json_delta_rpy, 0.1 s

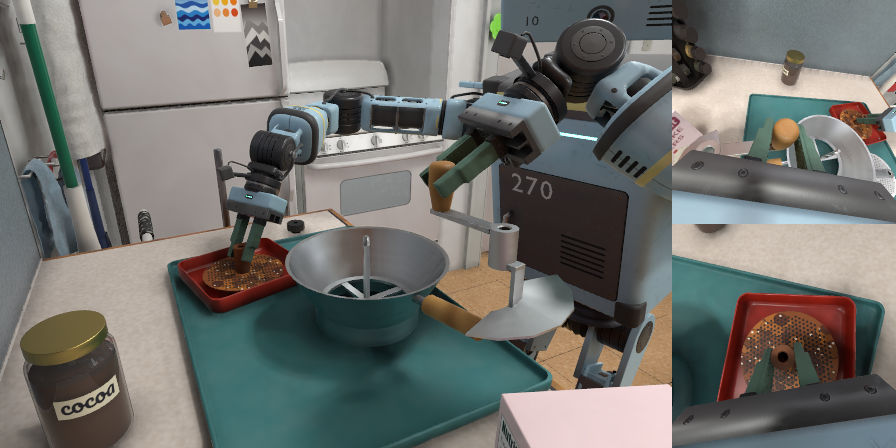R 633 -293 61, 50 19 -84, 35 -94 -1, 27. L 541 117 283, 77 -28 -58, -35 -94 -1, 29. Base. Camera 924 477 439, -51 -77 -37, -83 56 -3

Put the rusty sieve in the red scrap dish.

{"right": {"position": {"x": 0.2, "y": 0.2, "z": -3.0}, "grip": 0.00}, "left": {"grip": 0.00}}
